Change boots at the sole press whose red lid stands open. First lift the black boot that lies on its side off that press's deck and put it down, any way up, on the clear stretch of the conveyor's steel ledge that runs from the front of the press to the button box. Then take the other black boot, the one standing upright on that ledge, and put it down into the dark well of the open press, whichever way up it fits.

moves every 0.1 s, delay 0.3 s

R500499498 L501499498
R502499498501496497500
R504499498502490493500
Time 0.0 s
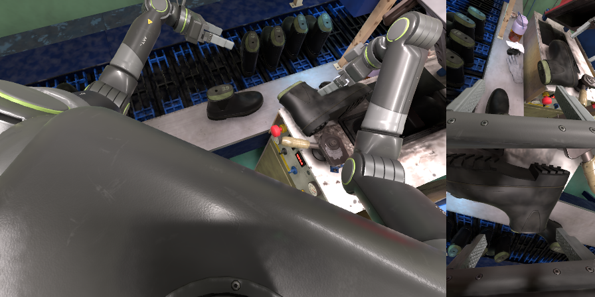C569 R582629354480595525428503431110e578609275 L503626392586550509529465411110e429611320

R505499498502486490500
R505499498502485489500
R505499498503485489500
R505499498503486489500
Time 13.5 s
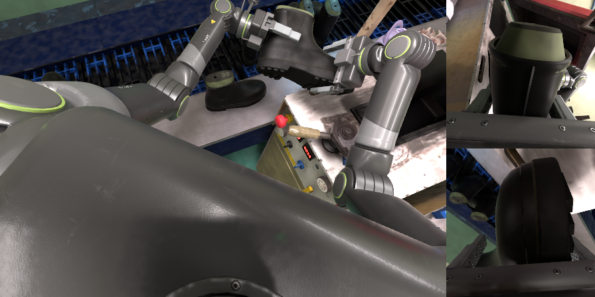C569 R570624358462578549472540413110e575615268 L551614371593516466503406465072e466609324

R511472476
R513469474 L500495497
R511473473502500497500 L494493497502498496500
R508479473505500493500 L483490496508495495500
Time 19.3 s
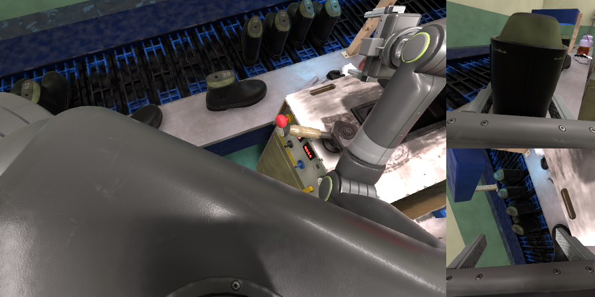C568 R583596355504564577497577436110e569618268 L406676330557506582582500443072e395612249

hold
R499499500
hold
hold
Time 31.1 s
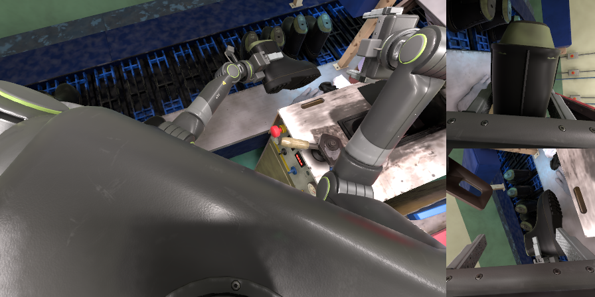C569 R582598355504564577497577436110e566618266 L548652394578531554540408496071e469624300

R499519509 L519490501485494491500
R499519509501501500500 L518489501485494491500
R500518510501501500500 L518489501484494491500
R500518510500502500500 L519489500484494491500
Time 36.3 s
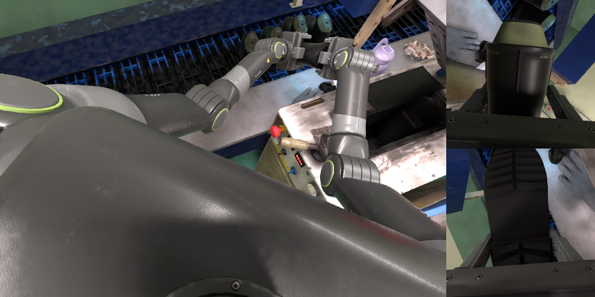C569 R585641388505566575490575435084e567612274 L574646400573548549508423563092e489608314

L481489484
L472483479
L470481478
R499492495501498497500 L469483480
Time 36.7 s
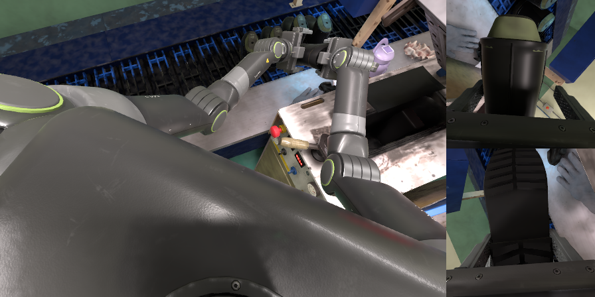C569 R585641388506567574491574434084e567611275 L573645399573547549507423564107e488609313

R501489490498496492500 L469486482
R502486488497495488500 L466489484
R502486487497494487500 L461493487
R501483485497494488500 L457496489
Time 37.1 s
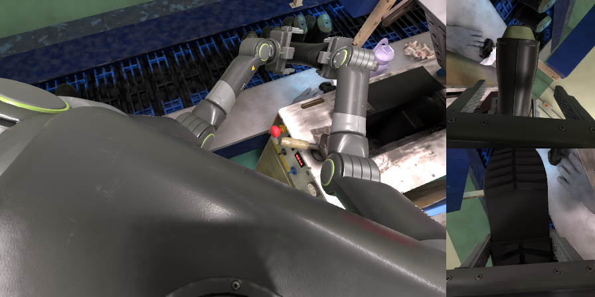C569 R585640388506567574493574433084e567611275 L560637391573547549507423564107e480620302

R502483485496494488500 L455498490
R503485486496494487500 L465499493
R504487486496495487500 L484500496
R506487486496495487500
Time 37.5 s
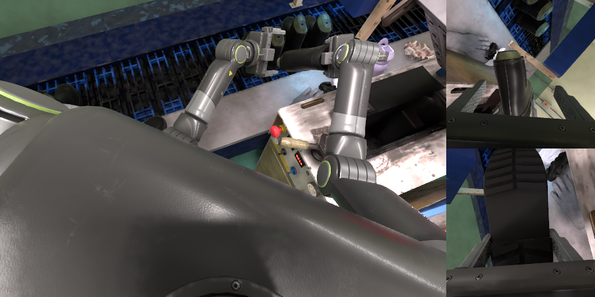C569 R587636383513572568513567427084e565612274 L544634385573547549507423564107e468626296

R508487486496494487500
R509487485496494488500
R509486485496494487500
R510485485496494487500
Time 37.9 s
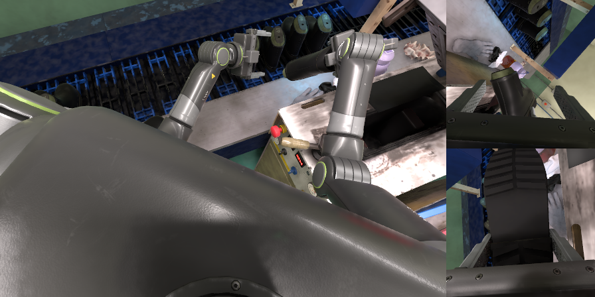C569 R589631377521575562531555423084e563613274 L535634384574547548507423564107e461628294

R510485485496495487500
R512485485496495487500
R513486485496494487500
R514486484496494486500
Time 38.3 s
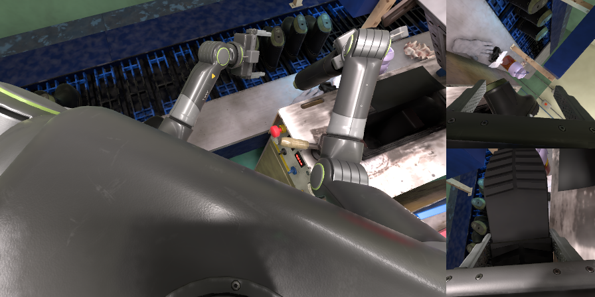C569 R593627372530576557548540422084e562613273 L535634384574547549507423564107e460628294

R513485484495495486500
R509487488497496490500
R503491494500498495500
hold
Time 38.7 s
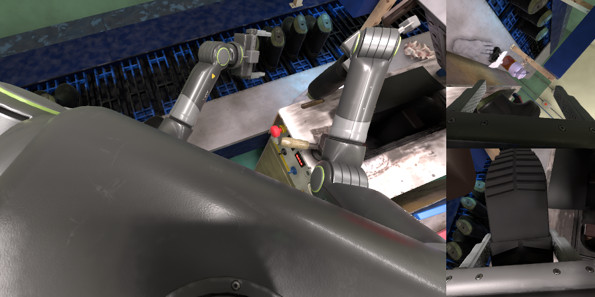C569 R599623366539575553562522424084e562614272 L535634384574547548507423564107e461628294

hold
hold
R499495498502500498500
L499498498
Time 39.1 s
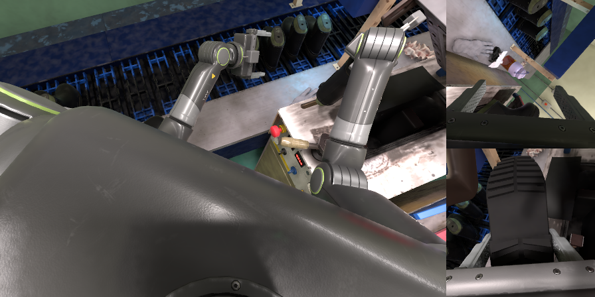C569 R602620363544574552566513426084e562615272 L535634384573547549507423564107e461628295

L497498497
R498495497502500499500 L497498497
hold
hold
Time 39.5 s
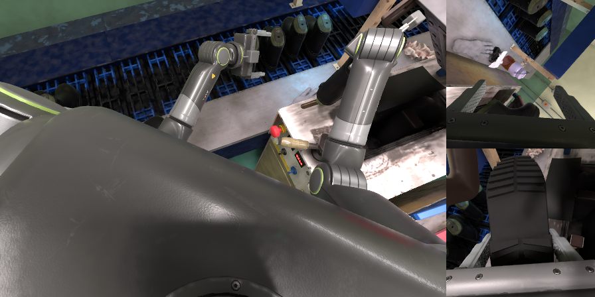C569 R602620363544573552566513426084e562615271 L535634384573547549507423564107e460628295

hold
R509501484497506497500
R518506470492511496500
R523507464491512497500
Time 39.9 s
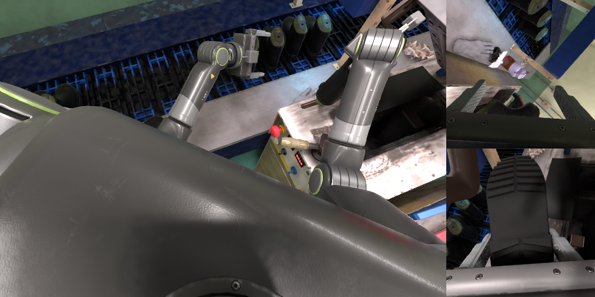C569 R602620363544573552566513426084e561615271 L535634384573547548507423564107e460628294

R524504465494509497500 L500498497
R526502466497506497500
R527500468499504498500
R527498469
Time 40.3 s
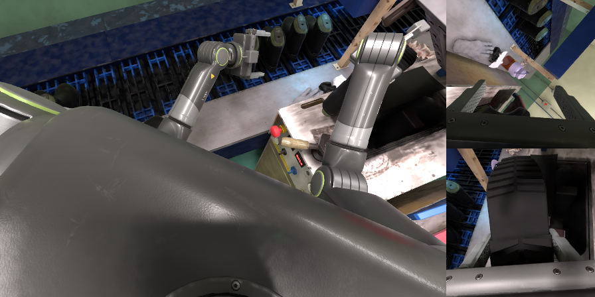C569 R608624354552577538556503417084e563616269 L535634384574547548507423564107e460628294

R527498470501502498500
R528499476502504497500
R530499483502506496500
R530500494502508494500
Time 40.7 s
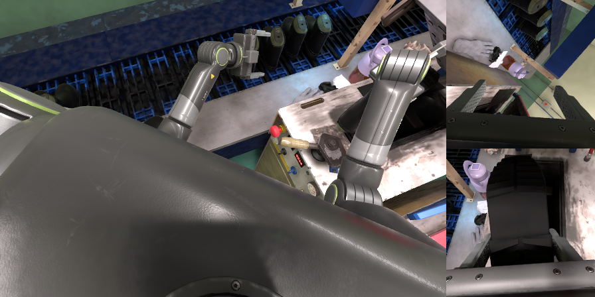C569 R620626340555578531551499414084e572620261 L535634384573547548507423564107e460628294

R529501504503509493500
R523507508503507493500
R516514506502506494500
R507520502502503496500
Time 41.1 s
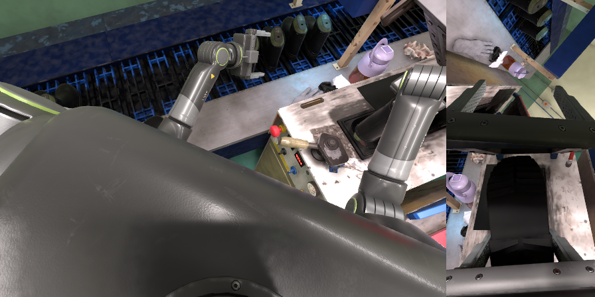C568 R634628334560575528543499410084e582621256 L534634384573547549507423564107e460628295

R501522500502501497500
R498525498501500497500
R497525499
R498525500
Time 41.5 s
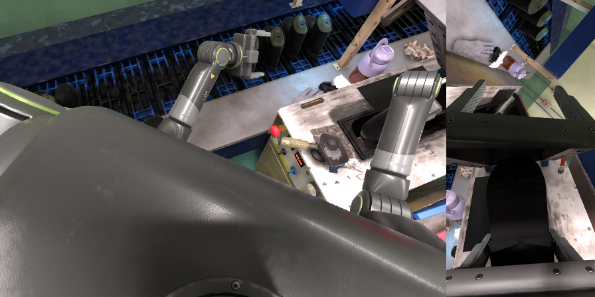C569 R643636336567570524534500406084e583620256 L534634384573548549507423564107e460628294

R500524500
R501523500
R500521500
R500516500
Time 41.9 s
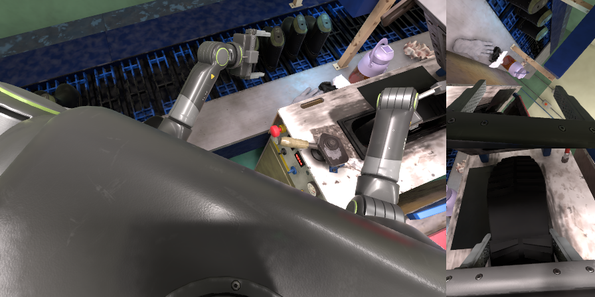C569 R644650337568569525534500406084e581622254 L534634384573547549507423564107e460628295

R499512500
R498509500
R497506499
R497501498
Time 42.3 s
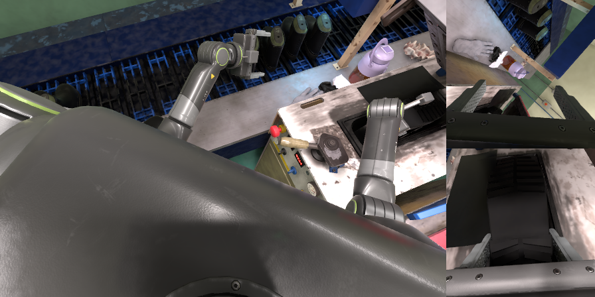C569 R645662337568569525534500406084e581622254 L534634384573547549507423564107e460628295

hold
R498496498500500499500
hold
R499499499499500500520
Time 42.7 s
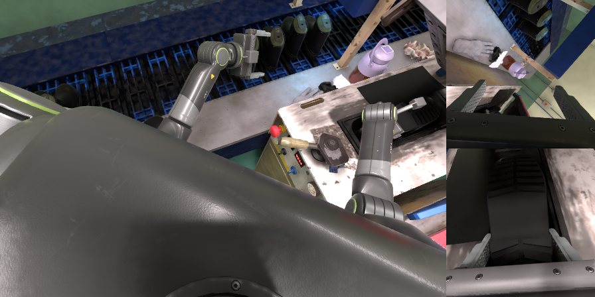C569 R645666337569569525534500406084e581622255 L534634384573547549507423564107e460628295

hold
hold
R499498499500500500500
hold
hold
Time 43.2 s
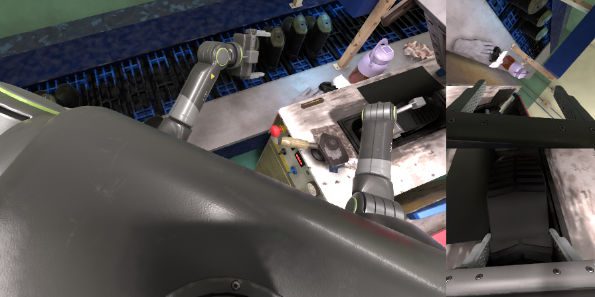C568 R646666338568569524534499406084e582621256 L535634384573547549507423564107e460628295

R497498497
R491483495
R484468493
R480461492
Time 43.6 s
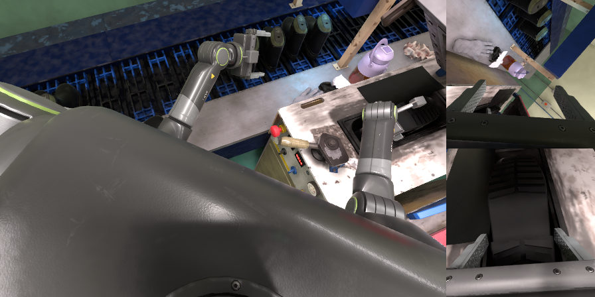C568 R646666338568569524534499406104e582621256 L535634384573547549507423564107e460628295

R479460492
R478462491500498500500
R475465489500494500500
R470468485500489500500
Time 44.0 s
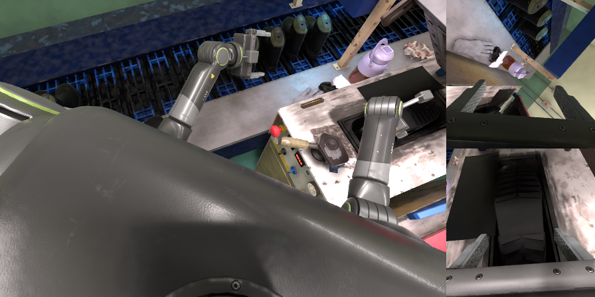C568 R640654336568569524535499406104e578624253 L535634384574547549507423564107e460628295

R466471482499485501500
R465474481499483501500
R464476481500482501500
R464477482500482501500
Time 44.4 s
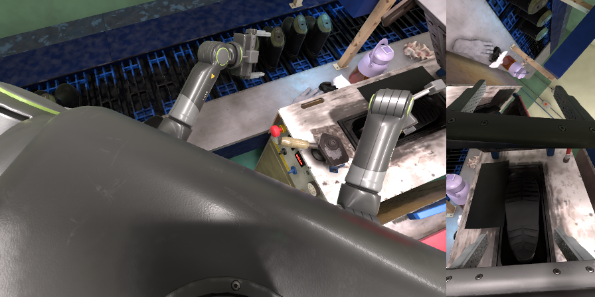C568 R629639331565569531544499410104e570627249 L535634384574547548507423564107e460628295

R466479483500483501500
R479487489500489501500
hold
hold
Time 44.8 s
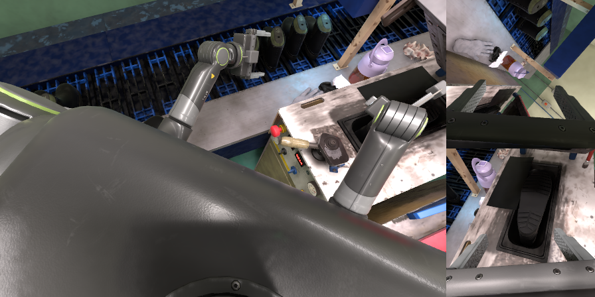C568 R613628323554570547566500425104e560630242 L535634384574547549507423564107e461628296

hold
hold
hold
R498499498
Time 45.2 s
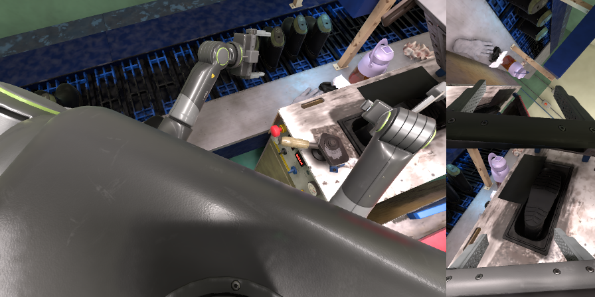C568 R608625321548571552573500432104e558631240 L535634384574547549507423564107e461628296

R498500498
R499500499
hold
hold
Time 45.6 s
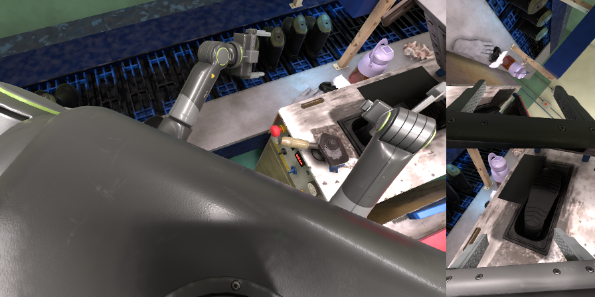C568 R608625320548571552573500432104e557631240 L535634384573547549507423564107e461628296

hold
hold
hold
hold
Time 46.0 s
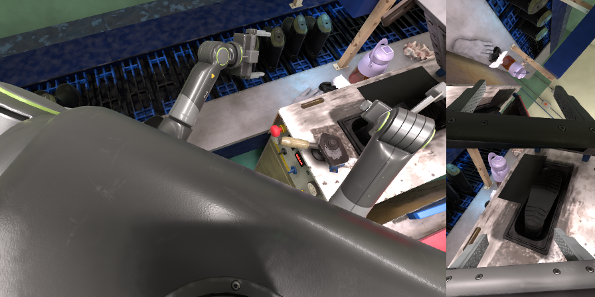C568 R608625320548571552573500431104e557631240 L535634384573547549507423564107e461628296

hold
hold
hold
hold
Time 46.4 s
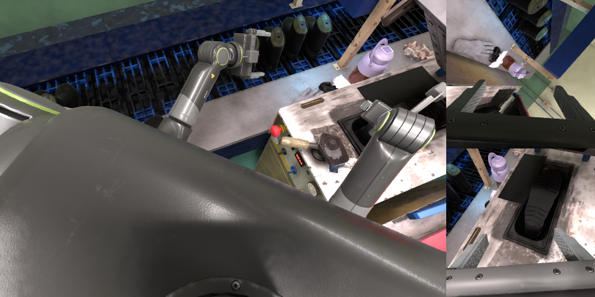C568 R608625320548571552573500432104e557631240 L535634384574547549507423564107e461628296

done
